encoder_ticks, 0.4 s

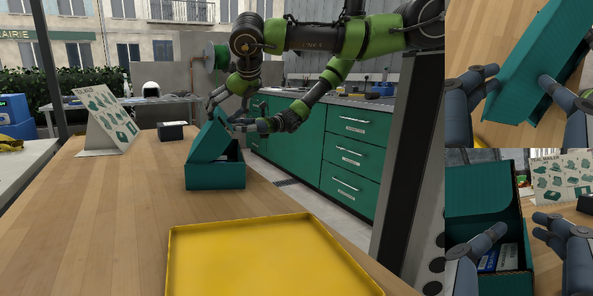R joints -7 -8 53 137 -53 -60, 506 -127 127, 100 0 -1, 0 -100 -1, 33, tips 0 -25 146, 12 26 146, -12 25 146. L joints -9 3 91 37 -95 26, 542 41 195, 53 -36 -77, -81 -49 -33, 52, tips 0 36 145, 12 -33 146, -12 -33 147. Torso joints 830. Base. Camera 542 750 316, 0 -96 -29, -100 1 -2
1972,1957,2656,3608,1440,1363,33,0,-25,146,12,26,146,-12,25,146,1942,2087,3087,2470,973,2340,52,0,36,145,12,-33,146,-12,-33,147,830,0,0,2048

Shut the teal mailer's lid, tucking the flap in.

2108,1907,2701,3482,1352,1417,34,0,-26,146,12,26,147,-12,25,147,1903,2032,3116,2409,1064,2338,35,0,29,144,12,-29,146,-12,-28,146,830,0,0,2048
